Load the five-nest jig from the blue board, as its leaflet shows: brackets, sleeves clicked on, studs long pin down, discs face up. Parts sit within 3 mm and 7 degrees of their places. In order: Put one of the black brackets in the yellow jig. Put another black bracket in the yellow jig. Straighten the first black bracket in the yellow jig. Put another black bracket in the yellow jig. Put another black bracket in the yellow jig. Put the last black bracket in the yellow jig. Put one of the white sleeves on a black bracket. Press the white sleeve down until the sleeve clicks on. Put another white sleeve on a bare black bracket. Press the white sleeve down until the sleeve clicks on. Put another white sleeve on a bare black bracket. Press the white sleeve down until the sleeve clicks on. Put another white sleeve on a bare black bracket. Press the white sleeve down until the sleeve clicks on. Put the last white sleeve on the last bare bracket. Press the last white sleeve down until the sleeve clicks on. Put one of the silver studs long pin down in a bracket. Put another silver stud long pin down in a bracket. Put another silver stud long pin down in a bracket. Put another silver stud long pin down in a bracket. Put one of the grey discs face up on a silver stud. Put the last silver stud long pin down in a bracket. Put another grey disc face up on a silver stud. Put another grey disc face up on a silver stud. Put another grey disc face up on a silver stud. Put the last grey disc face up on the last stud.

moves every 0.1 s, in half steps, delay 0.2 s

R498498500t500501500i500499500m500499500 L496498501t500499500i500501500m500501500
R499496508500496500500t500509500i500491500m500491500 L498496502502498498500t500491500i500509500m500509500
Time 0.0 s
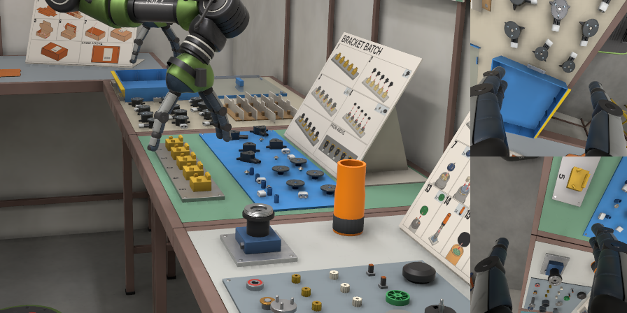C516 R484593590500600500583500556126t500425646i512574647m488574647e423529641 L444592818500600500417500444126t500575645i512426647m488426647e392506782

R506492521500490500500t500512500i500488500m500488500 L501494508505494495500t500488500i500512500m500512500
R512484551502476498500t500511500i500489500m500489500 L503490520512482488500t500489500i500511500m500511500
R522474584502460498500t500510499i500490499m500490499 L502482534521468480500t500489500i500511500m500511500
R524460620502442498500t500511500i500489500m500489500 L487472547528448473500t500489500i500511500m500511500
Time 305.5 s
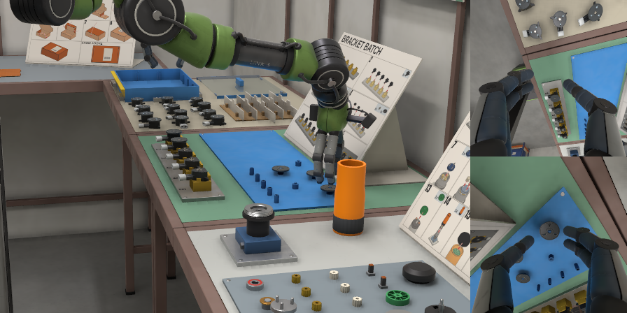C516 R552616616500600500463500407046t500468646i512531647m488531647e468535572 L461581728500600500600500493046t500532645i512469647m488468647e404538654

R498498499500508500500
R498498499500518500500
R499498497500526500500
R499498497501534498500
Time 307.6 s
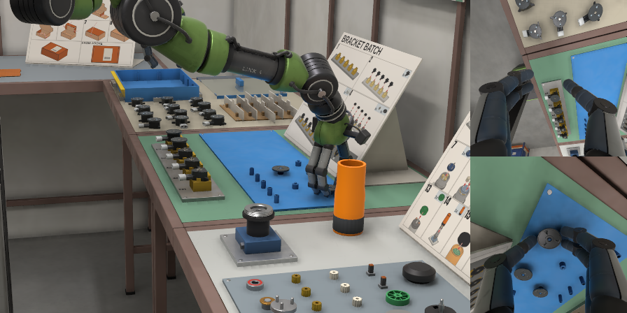C516 R552623616500600500435500424034t500474646i512526646m488526647e466535573 L461581728500600500600500493046t500532645i512469647m488468647e404538654

Rt500506498i500496499m500496499
Rt500509497i500494498m500494498
R498496499
R496484500t500508498i500493498m500494498
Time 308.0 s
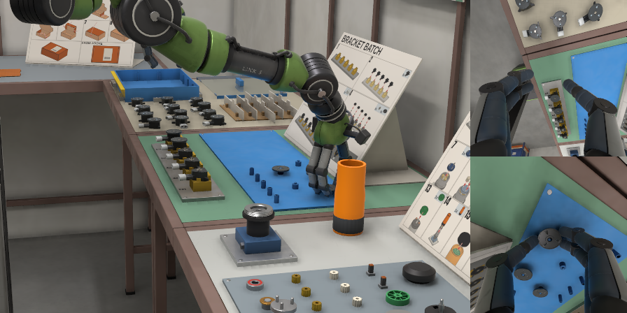C516 R552623616500600500435500424030t500477645i512524646m488524647e466535573 L461581728500600500600500493046t500532645i512469647m488468647e404538654

R492468503500496500500t500508498
R474442511500484500500
R450422524500466500500
R414422541500444500500
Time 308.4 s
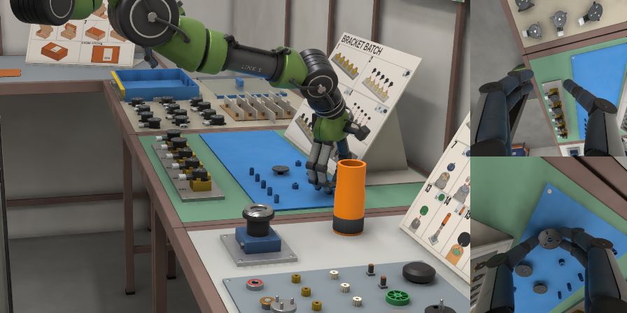C516 R551619617500600500437500423029t500477645i512524646m488523646e464536572 L461581728500600500600500493046t500532645i512469647m488468647e404538654

R386434556500424500500
R363456569500410500500
R352470574502400501500
R345482578501396503500
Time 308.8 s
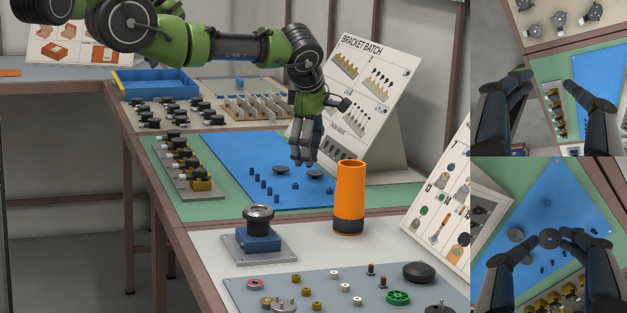C516 R536608624501600500467500405029t500477645i512524646m488523646e454538569 L461581728500600500600500493046t500532645i512469647m488468647e404538654

R342486580501394503500
R340488579501394503500
R342486580501394503500
R341486578501394503500
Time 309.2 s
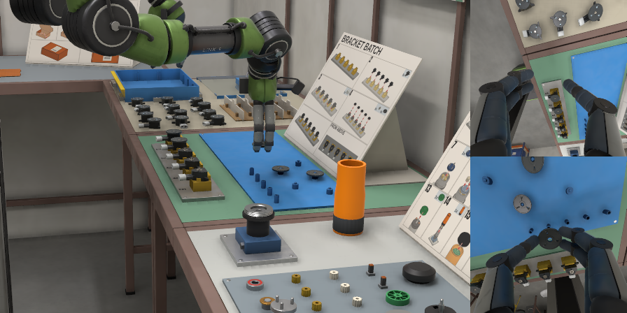C516 R512605637501600500523499403029t500477645i512524646m488523646e447539568 L461581728500600500600500493046t500532645i512469647m488468647e404538654

R345488578501398503500
R361490568501410503500
R386494556501424503500
R420502537501446503500
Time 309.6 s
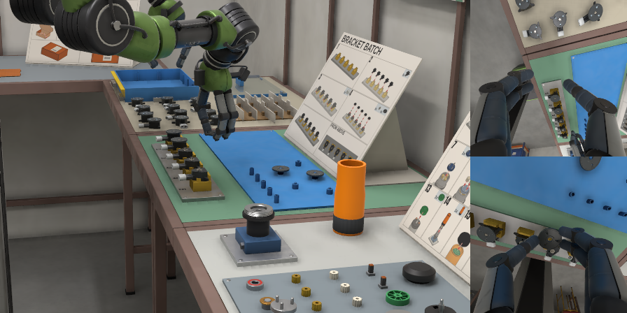C516 R488603649501600500571499430029t500477645i512524646m488523646e446539570 L461581728500600500600500493046t500532645i512469647m488468647e404538654

R451510522501466503500
R475512510
hold
hold
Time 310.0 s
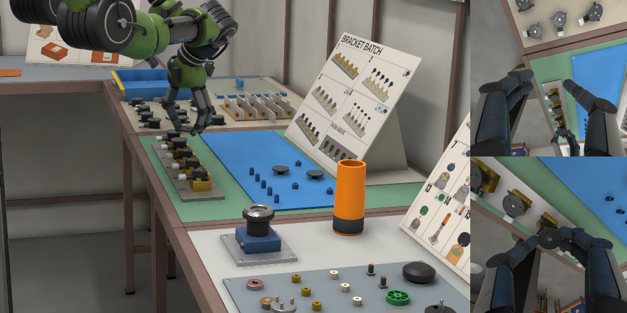C516 R478604654500600500586500449029t500477645i512524646m488523646e447539573 L461581728500600500600500493046t500532645i512469647m488468647e404538654

hold
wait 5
R498506499501500498500
R496516500500502496500
R496526500501502494500
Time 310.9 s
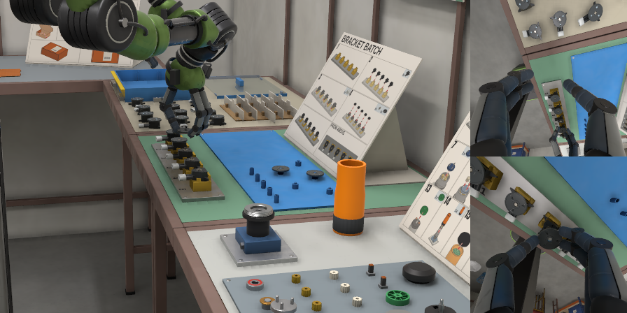C516 R477605654500600500586500449029t500477645i512524646m488523646e447538573 L461581728500600500600500493046t500532645i512469647m488468647e404538654

R496534500501504494500
R496534498501502494500
R496532498
R496524498502500496500
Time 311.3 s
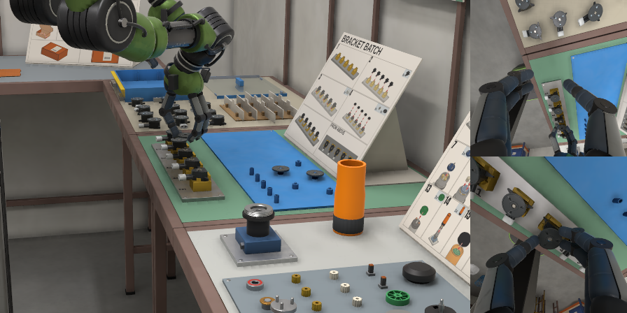C516 R477609655502600500586498448029t500477645i512524646m488523646e446539573 L461581728500600500600500493046t500532645i512469647m488468647e404538654

R496518498
R498512499
R499508497
R499506497
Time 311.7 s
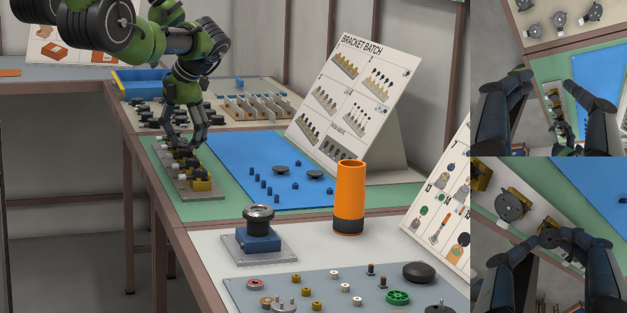C516 R477613655504600501585497448029t500477645i512524646m488523646e446539573 L461581728500600500600500493046t500532645i512469647m488468647e404538654

R499506497
hold
hold
hold
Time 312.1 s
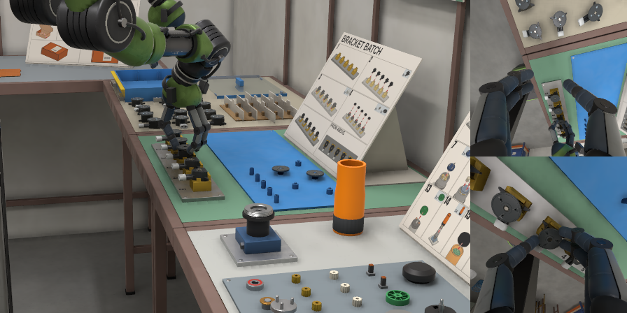C516 R477614655504600501585497448029t500477645i512524646m488523646e446539573 L461581728500600500600500493046t500532645i512469647m488468647e404538654

hold
Rt500504499i500496499m500497499
R498496499t500501500i500499500m500499500
Rt500498500i500502500m500501500
R498494499500502500500t500497500i500503500m500503500
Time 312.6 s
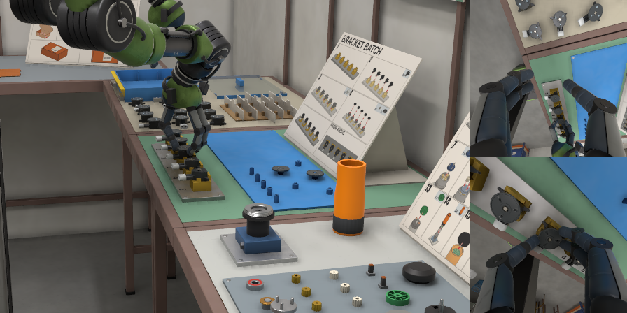C516 R477614655504600501585497448030t500476645i512524646m488524646e446539573 L461581728500600500600500493046t500532645i512469647m488468647e404538654

R502484496500504500500t500496500i500504500m500504500
R509474496500510500500t500494500i500506500m500506500
R529468492502524501500t500494500
R555470490502544501500
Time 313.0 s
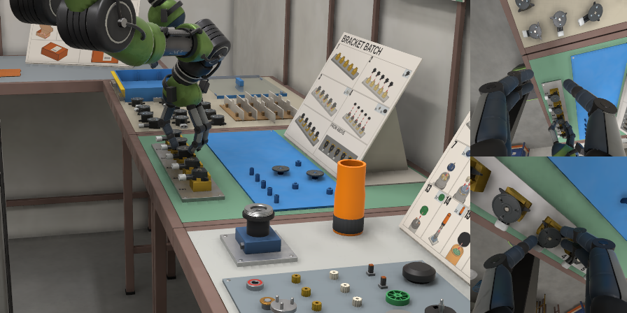C516 R477612655504600501584497446039t500472645i512528646m488528646e446539572 L461581728500600500600500493046t500532645i512469647m488468647e404538654

R588478487503572504500
R616488484503596504500m500501500
R639494479503612504500
R650498476502622501500
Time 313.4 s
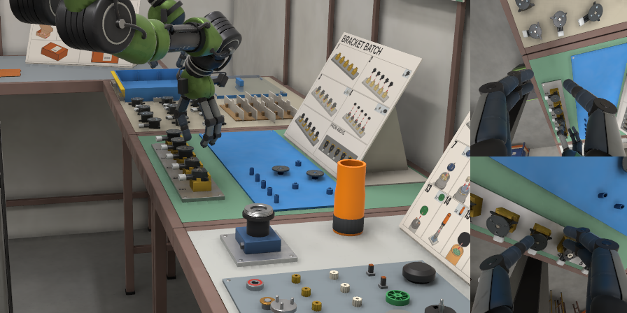C516 R489609653503600500563499422046t500468645i512531646m488531646e447539571 L461581728500600500600500493046t500532645i512469647m488468647e404538654

R653500478502624501500
R651506479502622501500
R634520481502608501500
R610534483503590499500
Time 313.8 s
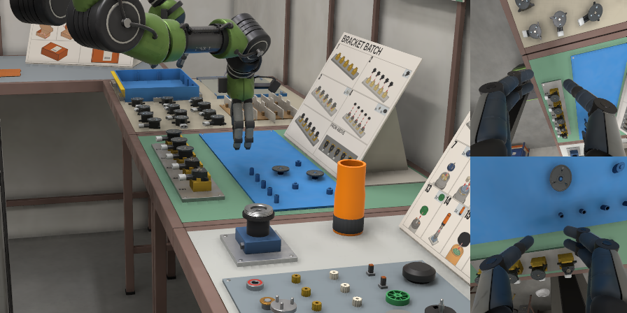C516 R513609650500600499501499400046t500468645i512531646m488531646e452538573 L461581728500600500600500493046t500532645i512469647m488468647e404538654

R576540488501564498500
R547534493501540498500
R522522496499520497500
hold
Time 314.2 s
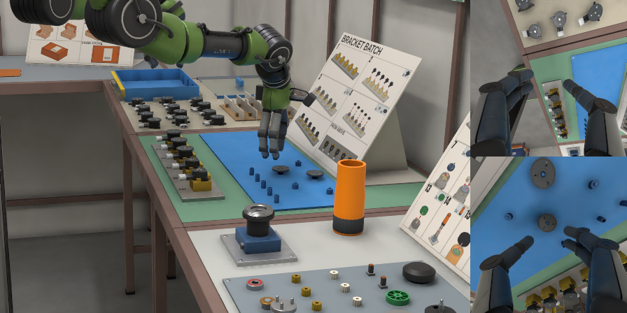C516 R528615648499600500461500408046t500468645i512531646m488531646e458536577 L461581728500600500600500493046t500532645i512469647m488468647e404538654

hold
hold
hold
hold
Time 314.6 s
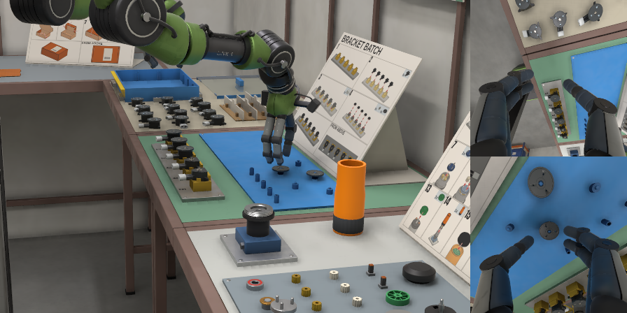C516 R529616648500600500457500410046t500468645i512531646m488531646e458536578 L461581728500600500600500493046t500532645i512469647m488468647e404538654

hold
R499506497
R500512496
R502524496
R501532498
R500532500
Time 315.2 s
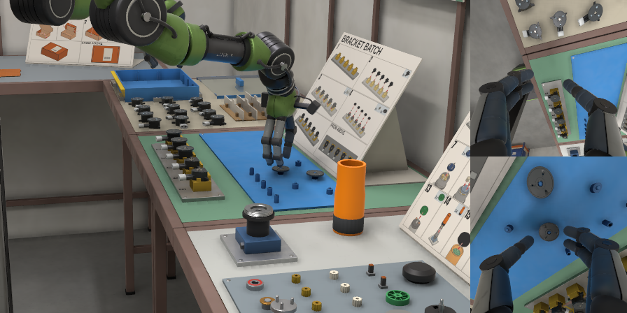C516 R529618647500600500457500410046t500468645i512531646m488531646e459536578 L461581728500600500600500493046t500532645i512469647m488468647e404538654

R498524499
R498514499
hold
hold
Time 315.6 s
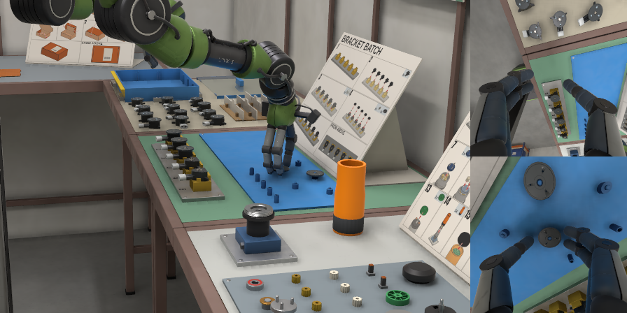C516 R529622647500600500457500410046t500468645i512531646m488531646e460536579 L461581728500600500600500493046t500532645i512469647m488468647e404538654

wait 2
Rt500505500i500495500m500495500
hold
Ri500495500
Rt500505500i500495500m500495500
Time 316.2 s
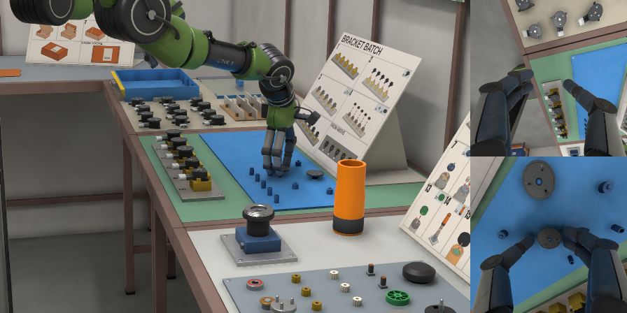C516 R529623647500600500457500410040t500471645i512528646m488528646e460535579 L461581728500600500600500493046t500532645i512469647m488468647e404538654

Ri500495500
Rt500501500i500499500m500499500
Rt500504499i500497499m500498499
Rt500507498i500495499m500495499
R499492497t500508498i500494499m500494499
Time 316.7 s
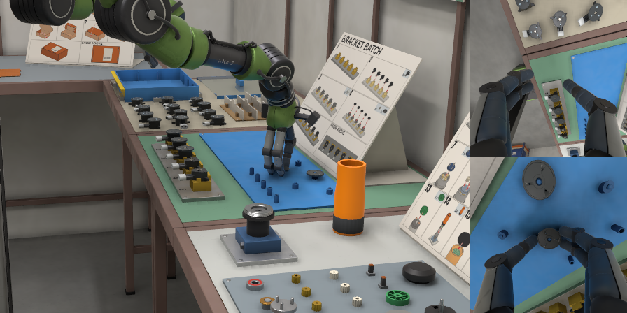C516 R529623647500600500457500410033t500474645i512525647m488524646e460535579 L461581728500600500600500493046t500532645i512469647m488468647e404538654

R496482498t500508498i500493498m500494499
R487460495500490500500i500493498
R468434492500476500500m500493498
R440420485500454500500
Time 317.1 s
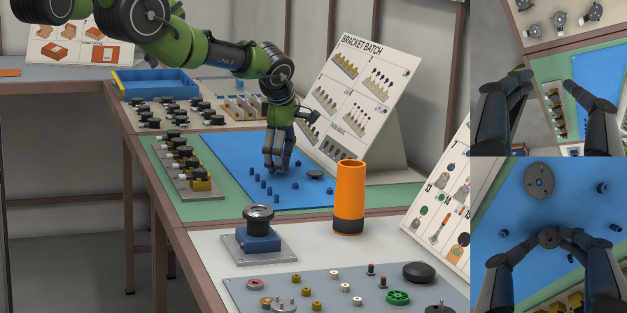C516 R529620647500600500458500409030t500476645i512524646m488523646e459536579 L461581728500600500600500493046t500532645i512469647m488468647e404538654

R408420477502430501500
R381436470499408502500
R360454466499390502500
R350468463499382502500
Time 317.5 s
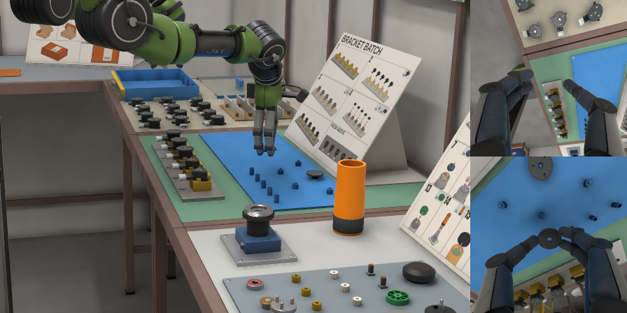C516 R517609644501600500489500401030t500476645i512524646m488523646e450538571 L461581728500600500600500493046t500532645i512469647m488468647e404538654

R347476464501380503500
R360482466501390503500
R381486473501406503500
R412496479501428503500
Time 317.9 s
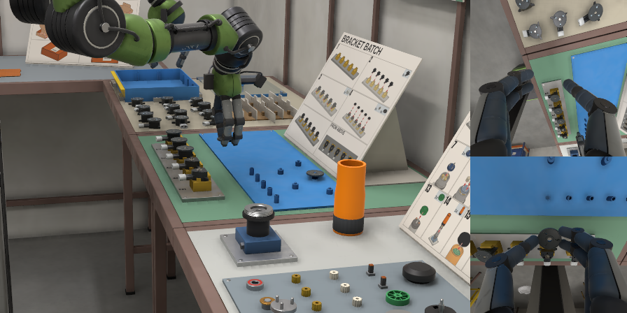C516 R494604639501600500549499413030t500476645i512524646m488523646e441539563 L461581728500600500600500493046t500532645i512469647m488468647e404538654

R443506484498454504500
R468510492499474502500
R485510494
hold
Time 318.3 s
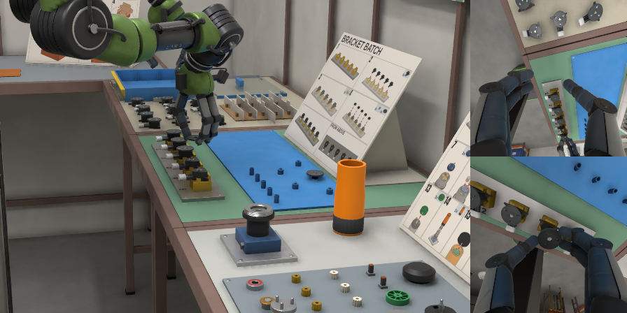C516 R483604636501600500574500433030t500476645i512524646m488523646e439539560 L461581728500600500600500493046t500532645i512469647m488468647e404538654

R496502498
R496500498499500502500
hold
hold
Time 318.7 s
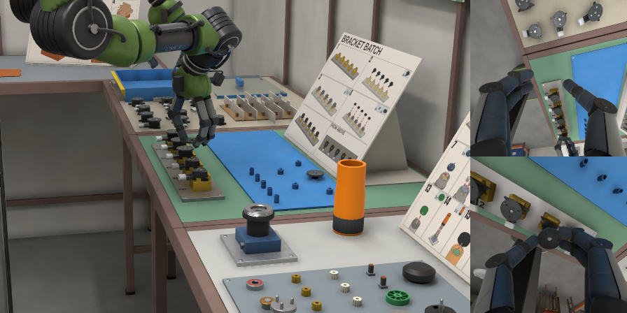C516 R482605636500600500576500435030t500476645i512524646m488523646e439539560 L461581728500600500600500493046t500532645i512469647m488468647e404538654

hold
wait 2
R498506499501500498500
R498514499502498496500
R496526498
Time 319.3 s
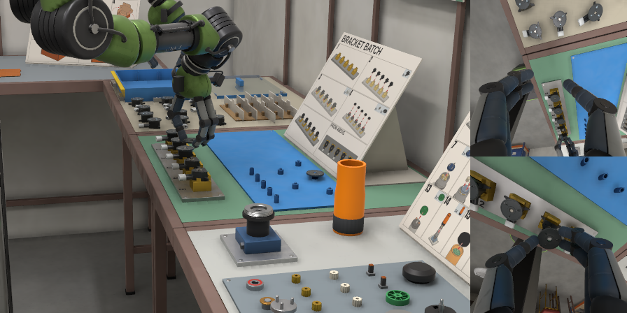C516 R482605636500600500576500434030t500476645i512524646m488523646e439539561 L461581728500600500600500493046t500532645i512469647m488468647e404538654

R496532500502496496500
R496532500502498496500
R498528499502498496500
R498522499
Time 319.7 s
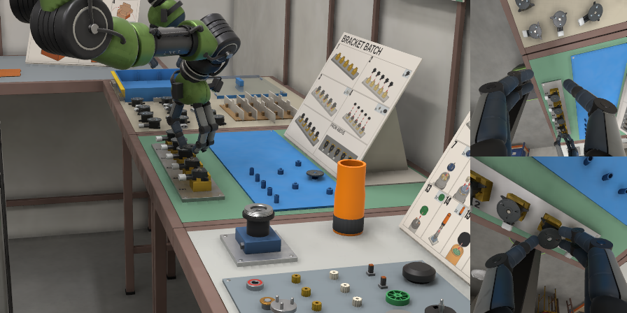C516 R482610636502600500576499436030t500476645i512524646m488523646e439539560 L461581728500600500600500493046t500532645i512469647m488468647e404538654

R498518499
R498512499
R498510499
R499508497
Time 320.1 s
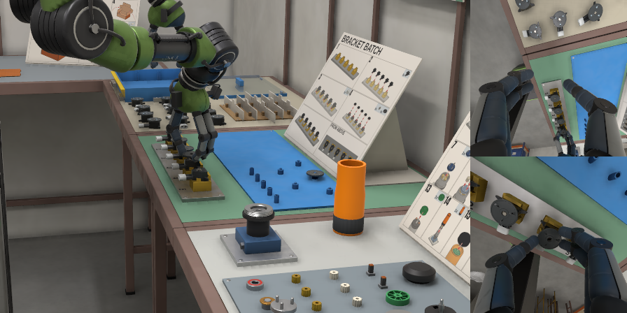C516 R482613636502600501577499436030t500476645i512524646m488523646e439539561 L461581728500600500600500493046t500532645i512469647m488468647e404538654

R499506497
hold
R498502499
hold
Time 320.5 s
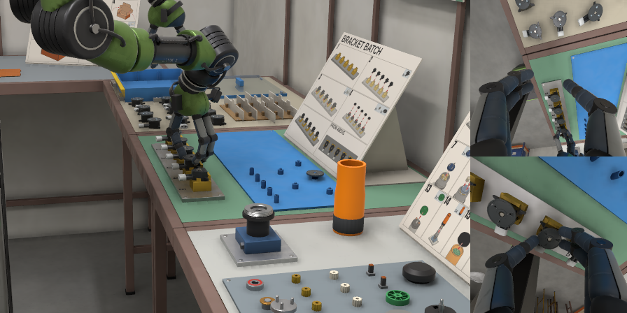C516 R482614636502600501577499436030t500476645i512524646m488523646e439539561 L461581728500600500600500493046t500532645i512469647m488468647e404538654

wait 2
R498498499t500506499i500495499m500495499
R498496499t500502500i500498500m500498500
Rt500499500i500501500m500501500
R499494497t500498500i500502500m500502500
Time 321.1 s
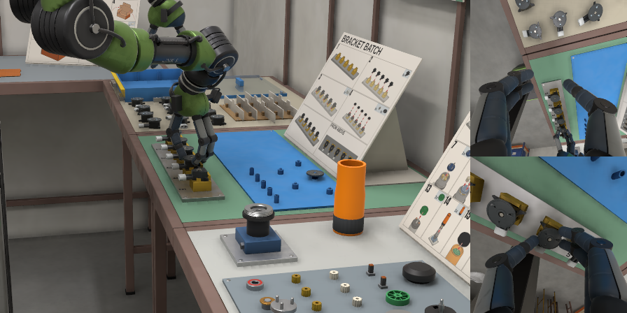C516 R482614636503600501577499436031t500476645i512524646m488523646e439539561 L461581728500600500600500493046t500532645i512469647m488468647e404538654

R503484499500502500500t500497500i500503500m500503500
R510474498500506500500t500496500i500504500m500504500
R529470501500516500500t500494500i500505500m500506500
R553470502502530501500
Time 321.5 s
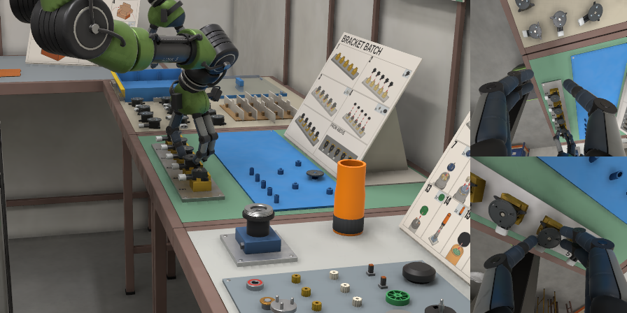C516 R482612636503600501576499435037t500472645i512527647m488526646e439539561 L461581728500600500600500493046t500532645i512469647m488468647e404538654

R588478505502548501500i500503500
R616488506502564501500
R639494509502578501500
R653496509500584500500
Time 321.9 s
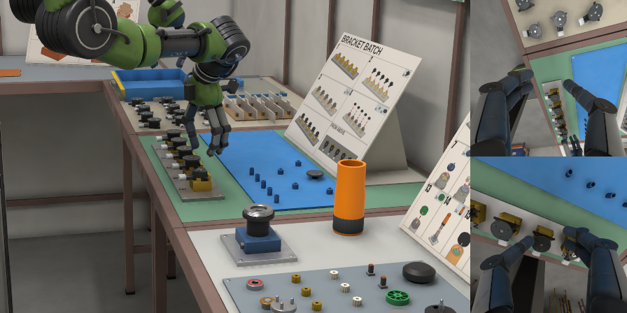C516 R494609637502600501560500420046t500468645i512531647m488531646e442539564 L461581728500600500600500493046t500532645i512469647m488468647e404538654

R657498509500588500500
R660498508500590500500
R657500509500588500500
R653506509500586500500
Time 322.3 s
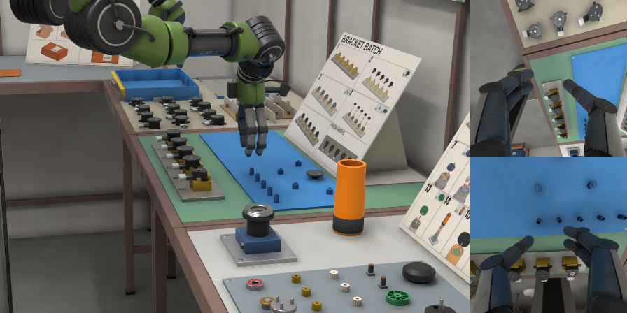C516 R518609639501600500517500402046t500468645i512531647m488531646e452538571 L461581728500600500600500493046t500532645i512469647m488468647e404538654

R636520507500574500500
R612534506501562498500
R577538504501544498500
R544534502501528498500
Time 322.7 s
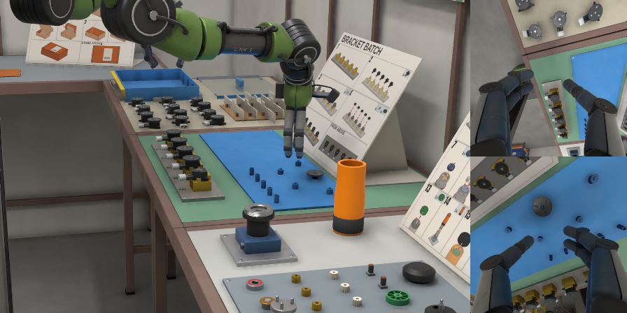C516 R541611640499600500475499403046t500468645i512531647m488531646e466534579 L461581728500600500600500493046t500532645i512469647m488468647e404538654

R521522499
hold
hold
hold
